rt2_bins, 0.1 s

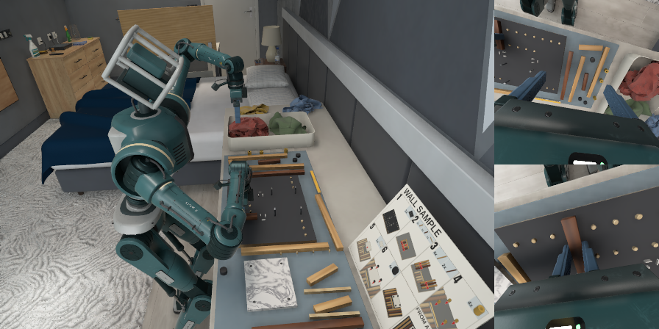R 332 -92 49, 0 1 -100, 1 100 1, 21. L 336 247 317, 0 0 -100, 0 100 0, 110. Base. Camera 352 -1030 858, 1 85 -53, 100 -4 -5

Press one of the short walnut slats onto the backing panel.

0 128 128 128 127 129 128 171 128 128 128 128 128 128 0 128 128 128
